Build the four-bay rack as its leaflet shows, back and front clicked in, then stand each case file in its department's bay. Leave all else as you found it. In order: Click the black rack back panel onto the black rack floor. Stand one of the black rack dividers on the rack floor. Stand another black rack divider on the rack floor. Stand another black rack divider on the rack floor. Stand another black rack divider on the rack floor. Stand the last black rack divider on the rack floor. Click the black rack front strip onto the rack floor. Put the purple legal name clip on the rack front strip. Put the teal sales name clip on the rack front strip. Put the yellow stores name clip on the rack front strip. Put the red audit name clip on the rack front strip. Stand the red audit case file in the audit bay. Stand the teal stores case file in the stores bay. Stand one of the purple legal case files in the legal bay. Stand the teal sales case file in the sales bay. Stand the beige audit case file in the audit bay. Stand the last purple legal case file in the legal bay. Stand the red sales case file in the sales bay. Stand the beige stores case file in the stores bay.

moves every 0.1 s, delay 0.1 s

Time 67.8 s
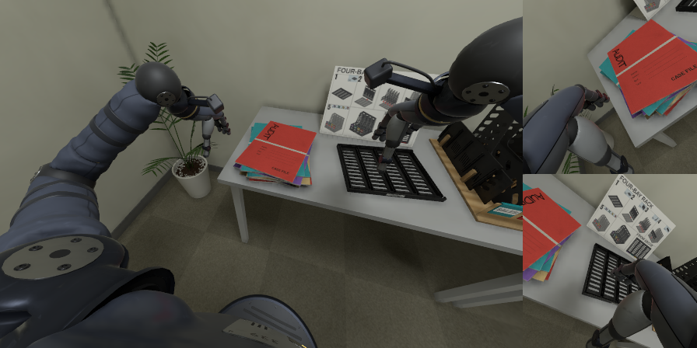C547 R566561322500600500538500593096t515488623i521606624m504606625r487607622l472604602e622532255 L468578355500600500462500407096t515512623i521394624m504394625r488393622l472396602e393572311 E522548

hold
R500499500 L500499500
R500497500e500497500 L500496500e500497500
R500493500e500493500 L500493500e500493500
R500489499e500489500 L500490499e500489500
R500486499e500486500 L500487499e500486500
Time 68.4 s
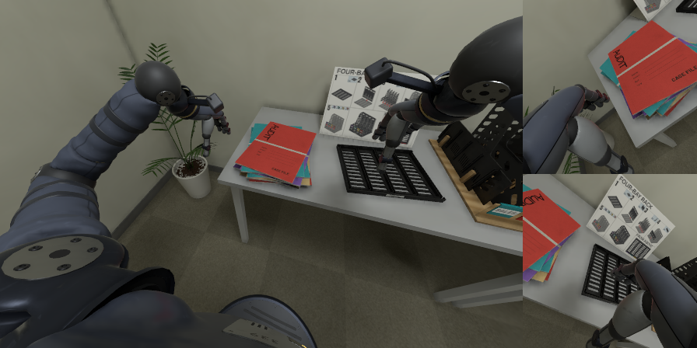C547 R566560322500600500538500593096t515488623i521606624m504606625r487607622l472604602e622532255 L468578355500600500462500407096t515512623i521394624m504394625r488393622l472396602e393572311 E522548

R500484500e500483500 L500483500e500483500
R500481500e500481500 L500480500e500481500
R500478500e500479500 L500478500e501480501
R500475500e499478501 L500475500e502479502
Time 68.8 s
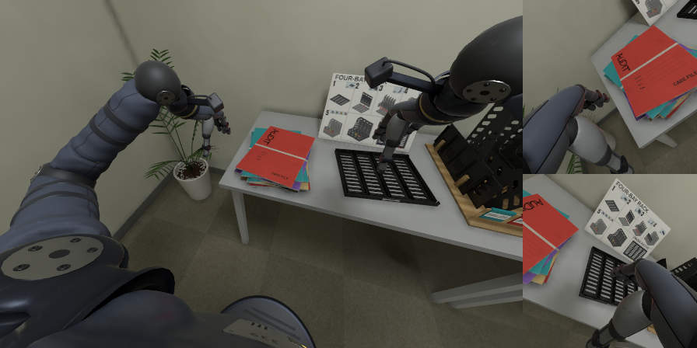C547 R566560322500600500538500593096t515488623i521606624m504606625r487607622l472604602e622532255 L468578355500600500462500407096t515512623i521394624m504394625r488393622l472396602e393572311 E522548

R500474500e499477501 L500475500e501478502
R500478500e500479500 L500478500e500479500
R500479500e500479500 L500479500e500479500
R500480500e500479500 L500480499e499479500
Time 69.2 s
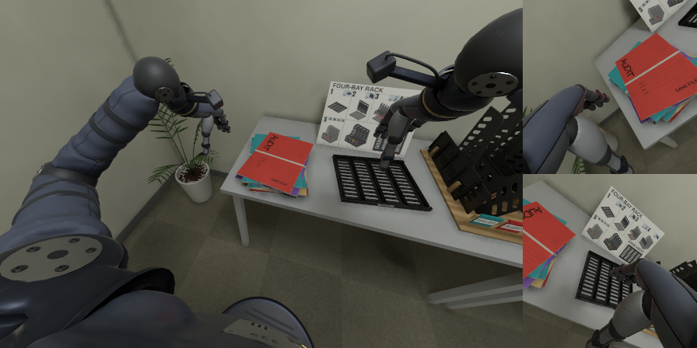C547 R566559322500600500538500593096t515488623i521606624m504606625r487607622l472604602e622532255 L468577355500600500462500407096t515512623i521394624m504394625r488393622l472396602e394572311 E522548

R500481499e500481500 L500481499e499481500
R500482499e500482500 L500482500e500482500
R500481500e500481500 L500481500e500481500
R500481500e500481500 L500481500e500481500
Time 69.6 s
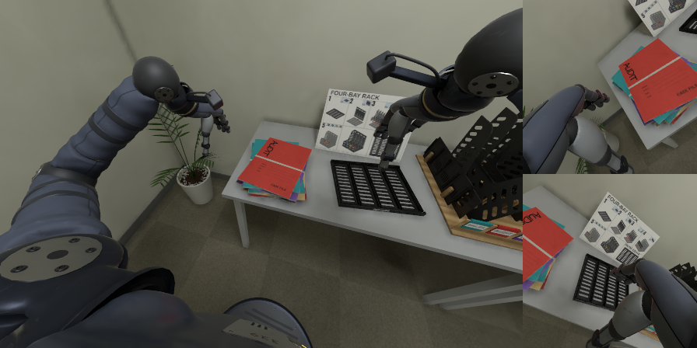C547 R566559322500600500538500593096t515488623i521606624m504606625r487607622l472604602e622531255 L468576355500600500462500407096t515512623i521394624m504394625r488393622l472396602e394572311 E522548

R500481500e500481500 L500481500e500481500
R500481500e500482500 L500481500e500481500
R500483500e500483500 L500483500e500482499
R500481500e500481500 L500481500e500481500
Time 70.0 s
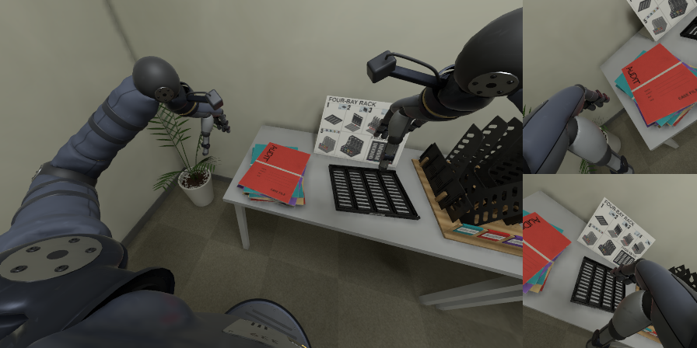C547 R566559322500600500538500593096t515488623i521606624m504606625r487607622l472604602e622531255 L468576355500600500462500407096t515512623i521394624m504394625r488393622l472396602e394571311 E522548

R500482500e500481500 L501481500e500481500
R500480500e500480500 L500480500e501481500
R500480499e500480500 L500480499e500480500
R500479499e500480500 L500480499e500480500
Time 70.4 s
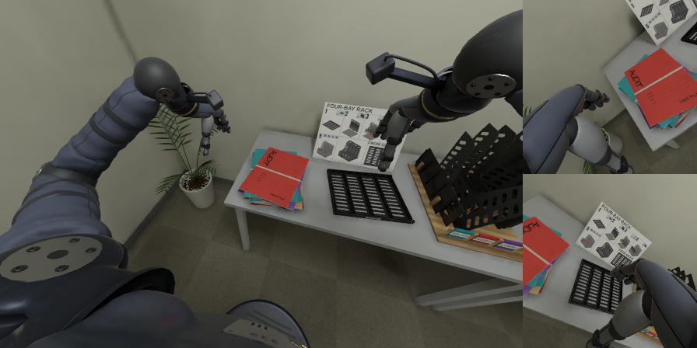C547 R566559322500600500538500593096t515488623i521606624m504606625r487607622l472604602e622532255 L468577355500600500462500407096t515512623i521394624m504394625r488393622l472396602e394572311 E522548

R500480500e500480500 L500480500e500480500
R500481500e500480500 L500480500e500480500
R500481500e500481500 L500481500e499480499
R500479500e500480500 L500480500e500480500
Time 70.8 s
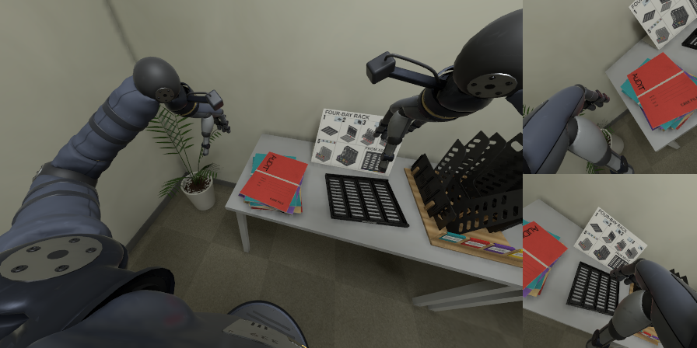C547 R566559322500600500538500593096t515488623i521606624m504606625r487607622l472604602e622532255 L468577355500600500462500407096t515512623i521394624m504394625r488393622l472396602e394572311 E522548

R500479500e500480500 L500480500e500480500
R500481500e500480500 L500480500e500480500
R500480500e500480500 L500479500e500480500
R500479500e500480500 L500479500e500480500
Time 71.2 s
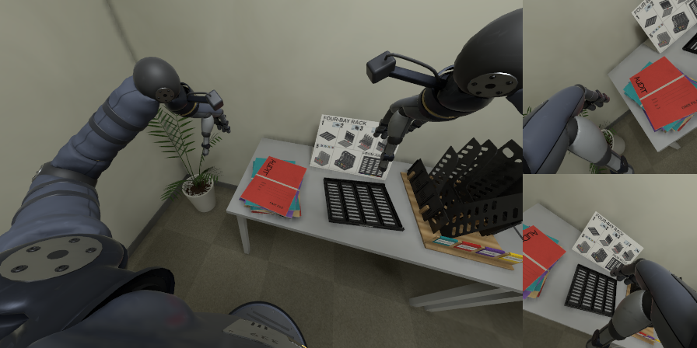C547 R566559322500600500538500593096t515488623i521606624m504606625r487607622l472604602e622532255 L468577355500600500462500407096t515512623i521394624m504394625r488393622l472396602e394572311 E522548

R500480500e500480500 L500480499e500480500
R500481499e500481500 L500481499e500481500
R500482499e501481500 L500482500e500481499
R500479500e500479500 L500479500e500479500
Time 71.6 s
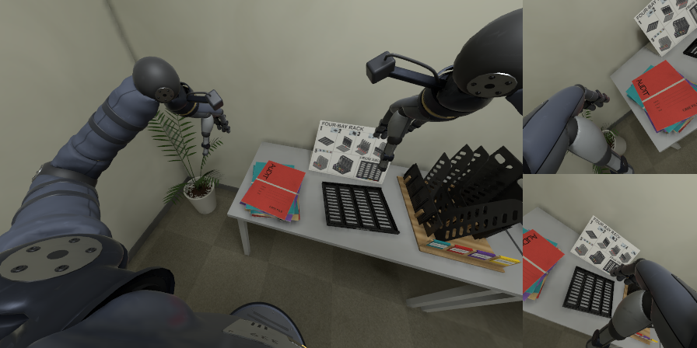C547 R566559322500600500538500593096t515488623i521606624m504606625r487607622l472604602e622531255 L468576355500600500462500407096t515512623i521394624m504394625r488393622l472396602e394572311 E522548

R500479500e500479500 L500479500e500479500
R500479500e500480500 L500480500e500480500
R500480500e500481500 L500480500e500480500
R500480500e500480500 L500480500e500480500
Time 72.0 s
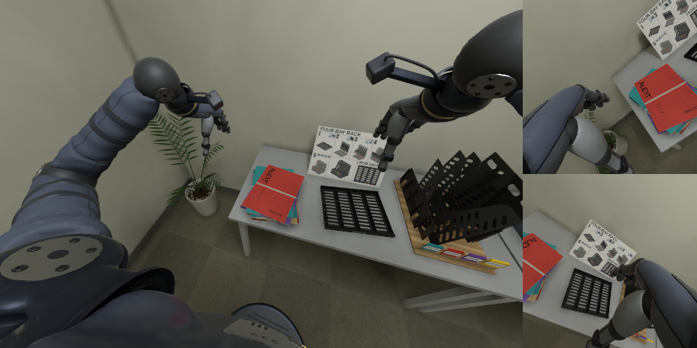C547 R566559322500600500538500593096t515488623i521606624m504606625r487607622l472604602e622532255 L468577355500600500462500407096t515512623i521394624m504394625r488393622l472396602e394572311 E522548

R500480500e500480500 L500480500e500480500
R500481500e500480500 L500480500e500480500
R500482499e501481500 L500482499e499481499
R500484499e501482499 L500484499e498481498
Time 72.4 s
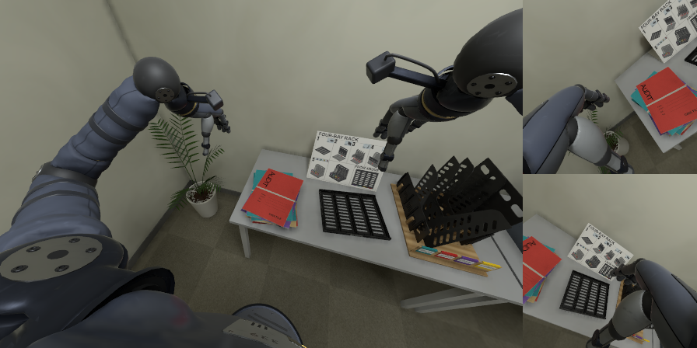C547 R566559322500600500538500593096t515488623i521606624m504606625r487607622l472604602e622532255 L468577355500600500462500407096t515512623i521394624m504394625r488393622l472396602e394572311 E522548

R501487500e501484499 L500487500e498483498
R500490500e501489500 L500490500e499488499
R500494500e500494500 L500494500e500493499
hold
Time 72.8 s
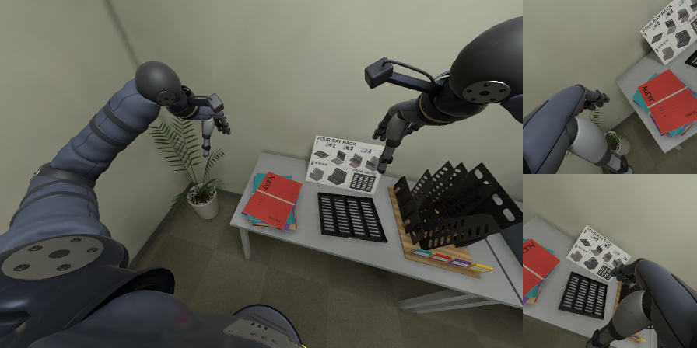C547 R566561322500600500538500593096t515488623i521606624m504606625r487607622l472604602e622532255 L468578355500600500462500407096t515512623i521394624m504394625r488393622l472396602e393572311 E522548

R500499500
hold
hold
E493499
E472497
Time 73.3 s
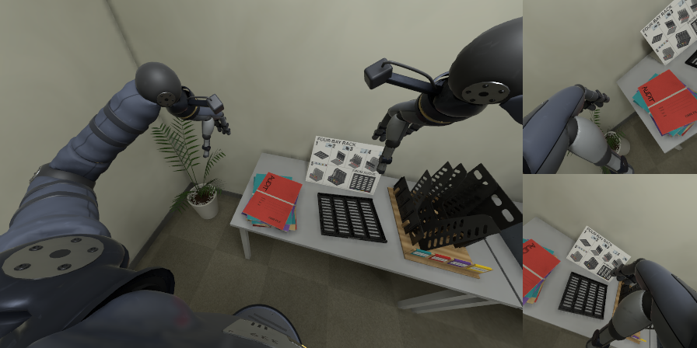C547 R566561322500600500538500593096t515488623i521606624m504606625r487607622l472604602e622532255 L468578355500600500462500407096t515512623i521394624m504394625r488393622l472396602e393572310 E522548

E440494
E406491
E382489
E373488
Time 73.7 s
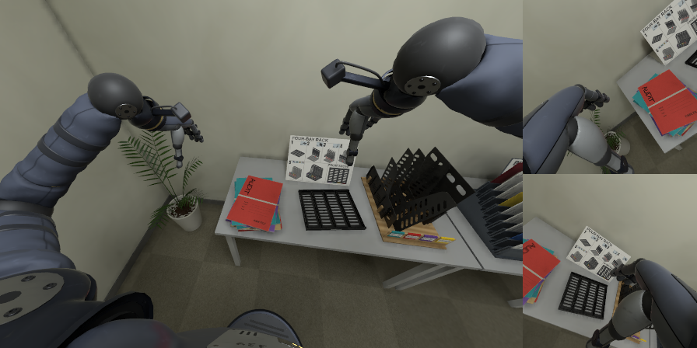C546 R545561334500600500518500598096t515488623i521606624m504606625r487607622l472604602e614533279 L442579345500600500483500402096t515512623i521394624m504394625r488393622l472396602e378573286 E510546

E381489
E405491
E441495
hold
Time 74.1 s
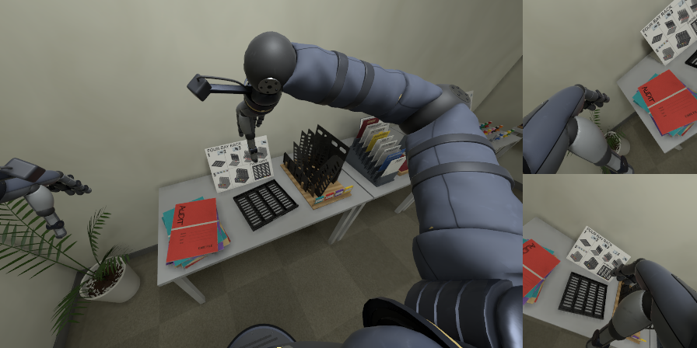C543 R487562342500600500467500594096t515488623i521606624m504606625r487607622l472604602e573534328 L392580300500600500534500406096t515512623i521394624m504394625r488393622l472396602e365574217 E480544

hold
hold
hold
hold
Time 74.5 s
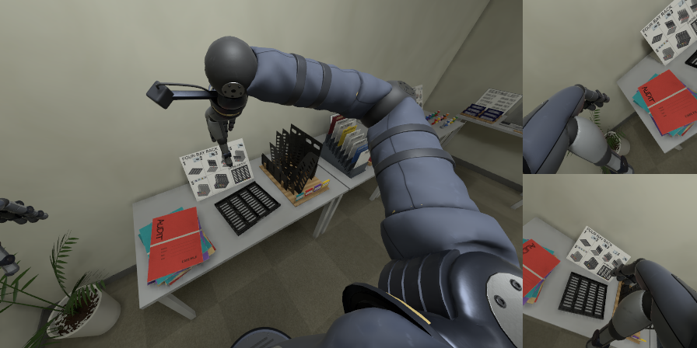C543 R476562340500600500457500590096t515488623i521606624m504606625r487607622l472604602e563534335 L385580289500600500543500410096t515512623i521394624m504394625r488393622l472396602e367574204 E474543

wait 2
Rr500499500
Ri501500500m501500500r500482501l500495503
Ri502500500r501452490l503467506
Rm502500500r502437461l507440489
Ri502500500r502454449l507441460
Rr502480458l502468454
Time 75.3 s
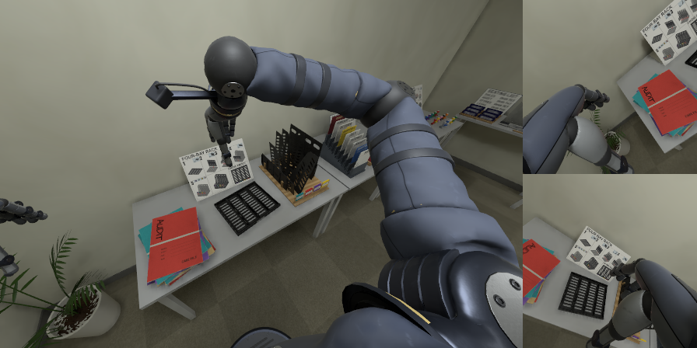C543 R476562340500600500457500590096t515488623i523605624m505606625r488559611l476571608e563534335 L385580289500600500543500410096t515512623i521394624m504394625r488393622l472396602e367574204 E474543

Rr501497482l501494468
Rl501501491
R501500500t500503501i500494501m500497500r500501495l501500496
R505502504500496500500t500511501i500485501m500488500r500501496
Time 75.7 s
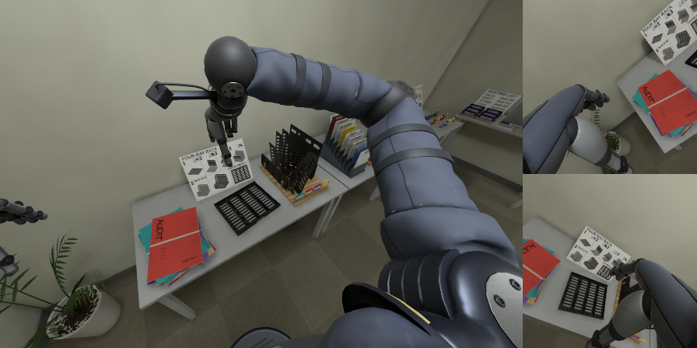C543 R476562340500600500457500590096t515488623i524605624m506606625r490539570l478539562e563534335 L385580289500600500543500410096t515512623i521394624m504394625r488393622l472396602e367574204 E474543

R511504508500491500500t500511501i500486501
R519507513500486500500t500513500i500489500m500488500
R524508516500482500500t500511500i500489500m500488500
R525509517500481501500t500513500i500489500m500488500
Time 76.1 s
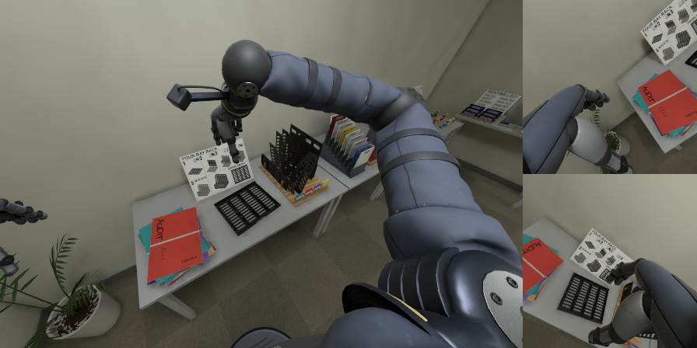C543 R480564343500600500446500584077t515500624i524590626m506594625r490540566l479539560e571538334 L385580289500600500543500410096t515512623i521394624m504394625r488393622l472396602e368574204 E474543

R523509516500482501500t500514500i500489500m500488500 L501499500
R518507513500485500500t500512500i500488500m500488500
R512505510500489500500t500510500i500488500m500488500
R506502505500494500500t500509500i500487500m500488500
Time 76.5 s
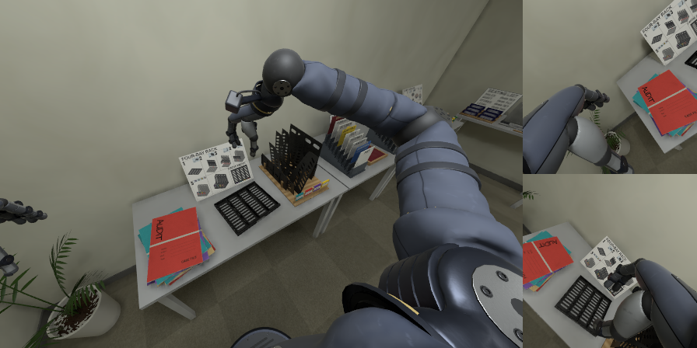C543 R489568350500600500426500567048t515515624i524576626m506579625r490540566l479539560e584545330 L385580289500600500543500410096t515512623i521394624m504394625r488393622l472396602e367574204 E474543

Rt500509500i500494500m500488500
R500500500t500510500i500495500m500495500
Rt500503500m500495500
Rt500504500
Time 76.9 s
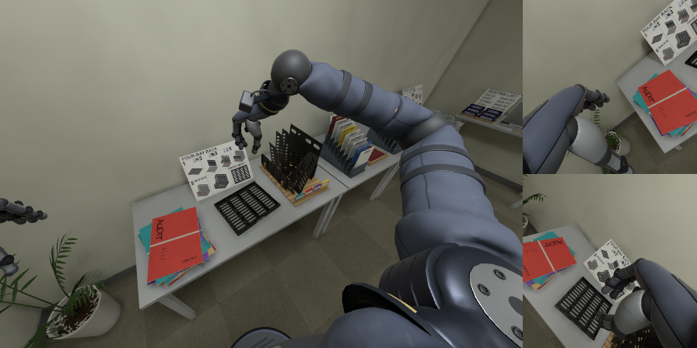C543 R491568351500600500422500563024t515526625i524565626m506565626r490540566l479539560e587546329 L385580289500600500543500410096t515512623i521394624m504394625r488393622l472396602e367574204 E474543

Rt500503499i500497499m500497499
Rt500502500i500499500m500499500 B500500495
Rt500501500 B500500487
Ri500501500 B500500476
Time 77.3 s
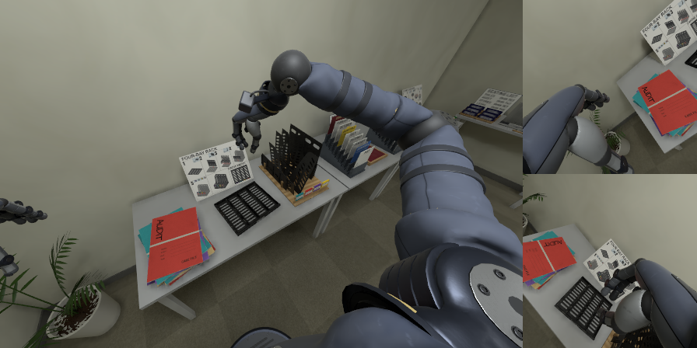C543 R491568351500600500422500563017t515530624i524562625m506563625r490540566l479539560e587546329 L385580289500600500543500410096t515512623i521394624m504394625r488393622l472396602e367574204 E474543

R502500501 L502500501 B500500466
R503500501 B500500456
B500500448
L501499501 B500500441
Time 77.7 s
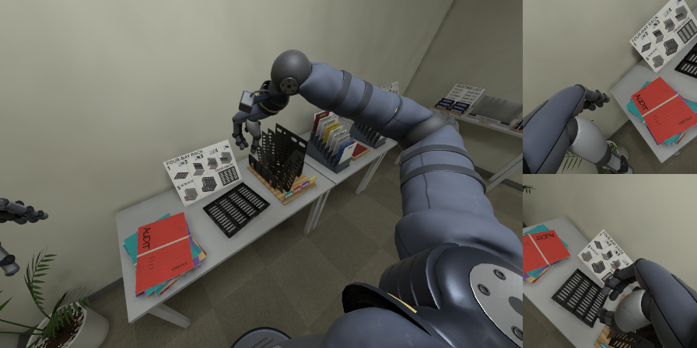C543 R492568351500600500423500563018t515530624i524563625m506563626r490540566l479539560e587546329 L385580289500600500543500410096t515512623i521394624m504394625r488393622l472396602e368574204 E474543

B500500435
B500500429
R501500500 L501500500 B500500425
R502500500 B500500422
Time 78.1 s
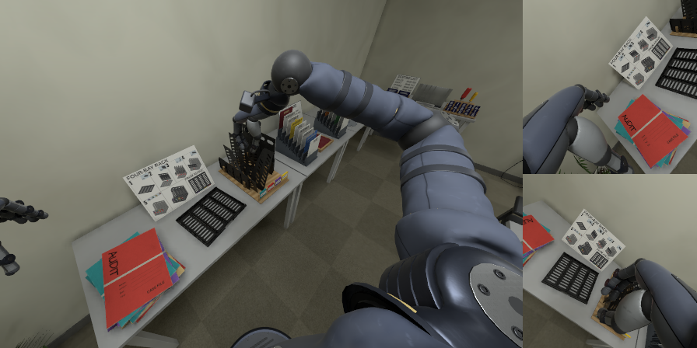C543 R492568351500600500423500563018t515530624i524563625m506563626r490540566l479539560e587546329 L385580289500600500543500410096t515512623i521394624m504394625r488393622l472396602e367574205 E474543

B500500421
B500500420
B500500422
B500500424
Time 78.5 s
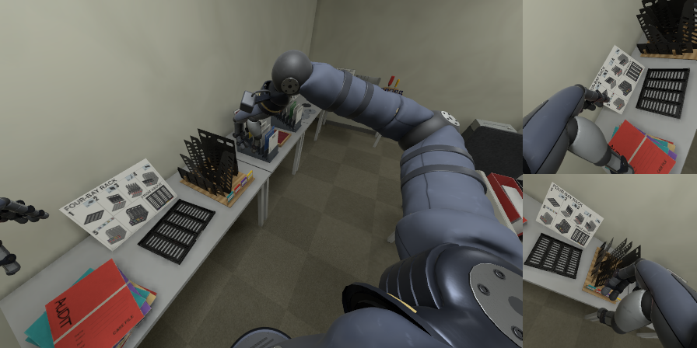C543 R492568351500600500423500563018t515530624i524563625m506563626r490540566l479539560e587546329 L385580289500600500543500410096t515512623i521394624m504394625r488393622l472396602e367574205 E474543

B500500428
B500500433
B500500440
B500500448
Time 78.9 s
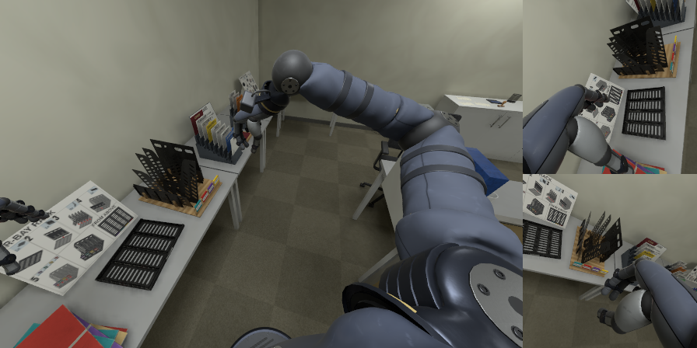C543 R492568351500600500423500563018t515530624i524563625m506563626r490540566l479539560e587546329 L385580289500600500543500410096t515512623i521394624m504394625r488393622l472396602e367574205 E474543

R499499499 B500500456
L499500498 B500500465
R498500499 B500500474
R498500499 B500500485
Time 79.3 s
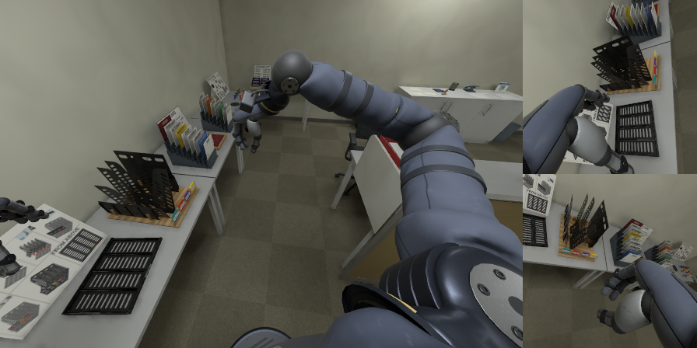C543 R492568351500600500423500563018t515530624i524563625m506563626r490540566l479539560e587546329 L385580289500600500543500410096t515512623i521394624m504394625r488393622l472396602e367574205 E474543

R498500499 L498500499 B501500494
B504500499
B509500501
B516500501
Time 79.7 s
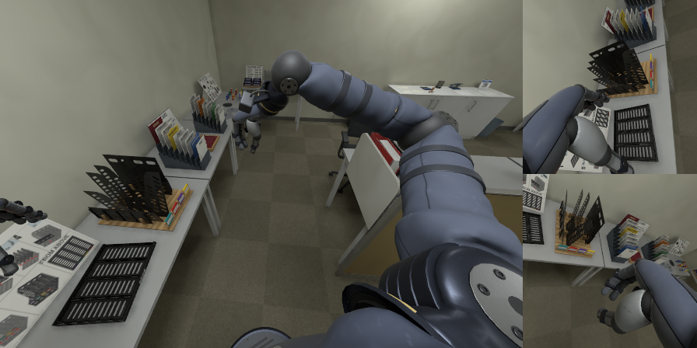C543 R491568351500600500423500563018t515530624i524563625m506563626r490540566l479539560e586546329 L385580289500600500543500410096t515512623i521394624m504394625r488393622l472396602e367574205 E474543

B523500500
B530500500
B535500500
B541500500
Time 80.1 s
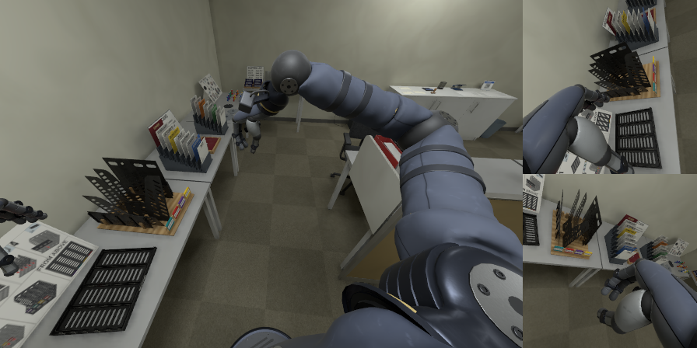C543 R491568351500600500423500563018t515530624i524563625m506563626r490540566l479539560e586546330 L385580289500600500543500410096t515512623i521394624m504394625r488393622l472396602e367574205 E474543

B546500500
B551500500
B555500500
B559500499
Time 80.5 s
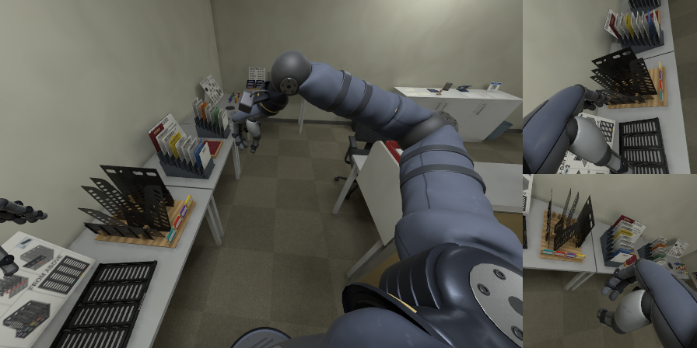C543 R491568351500600500423500563018t515530624i524563625m506563626r490540566l479539560e586546330 L385580289500600500543500410096t515512623i521394624m504394625r488393622l472396602e367574205 E474543

B563500499
B566500499
B568500500
L500500500 B569500500
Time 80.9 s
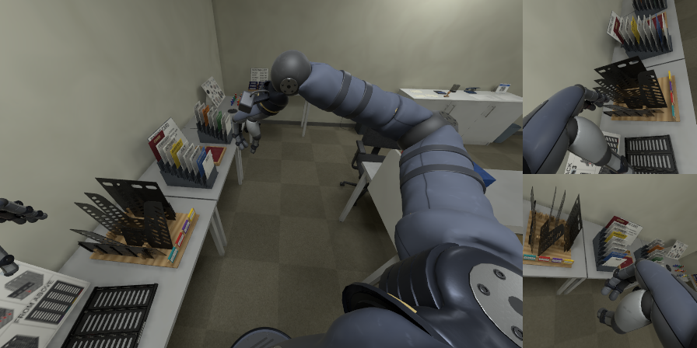C543 R491568351500600500423500563018t515530624i524563625m506563626r490540566l479539560e587546329 L385580289500600500543500410096t515512623i521394624m504394625r488393622l472396602e367574204 E474543

B570500500
B571500499
B571500499
B570500499
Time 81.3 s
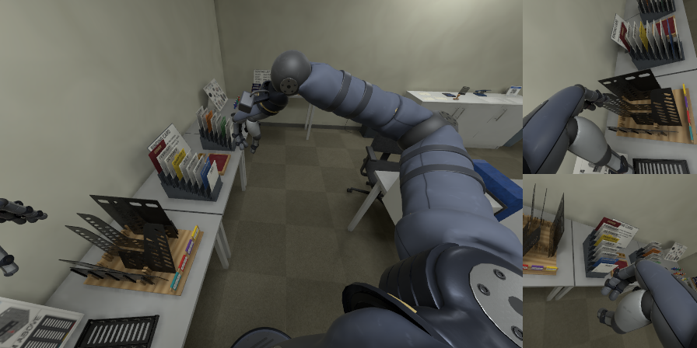C543 R491568351500600500423500563018t515530624i524563625m506563626r490540566l479539560e587546329 L385580289500600500543500410096t515512623i521394624m504394625r488393622l472396602e367574204 E474543

B569500500
B567500500
B564500500
B560500499
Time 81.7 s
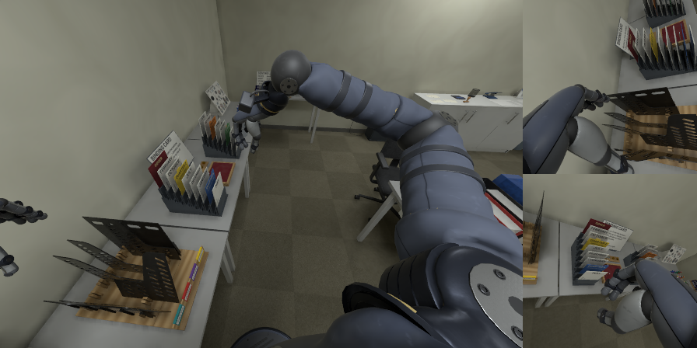C543 R491569351500600500423500563018t515530624i524563625m506563626r490540566l479539560e587546329 L385580289500600500543500410096t515512623i521394624m504394625r488393622l472396602e367574204 E474543

B556500499
B552500499
B548500500
B543500500
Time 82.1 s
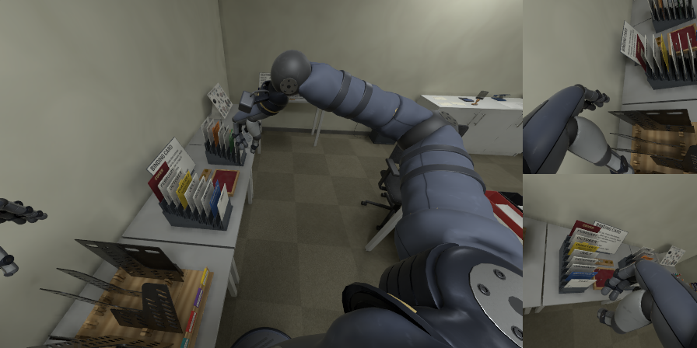C543 R491569351500600500423500563018t515530624i524563625m506563626r490540566l479539560e587546329 L385580289500600500543500410096t515512623i521394624m504394625r488393622l472396602e367574204 E474543

B538500500
B532500500
B525500500
B519500500
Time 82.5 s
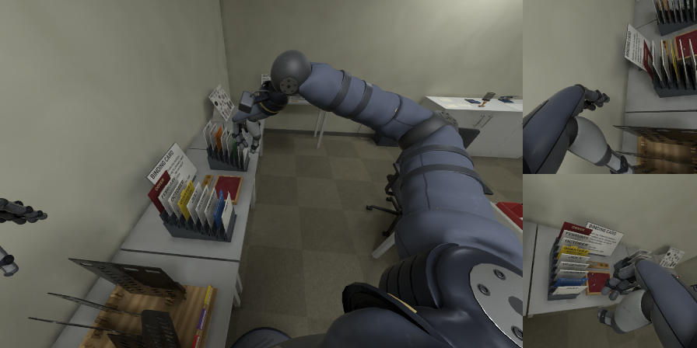C543 R491569351500600500423500563018t515530624i524563625m506563626r490540566l479539560e587546328 L385580289500600500543500410096t515512623i521394624m504394625r488393622l472396602e368574203 E474543

B512500500
B506500500
B501500503
B500500510
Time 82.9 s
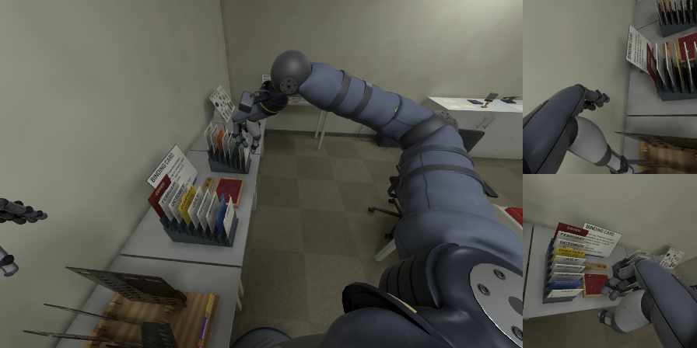C543 R491569351500600500423500563018t515530624i524563625m506563626r490540566l479539560e587546328 L385580289500600500543500410096t515512623i521394624m504394625r488393622l472396602e367574204 E474543

B500500520
R498500500 B500500530
L498501500 B500500539
L498501499 B500500547
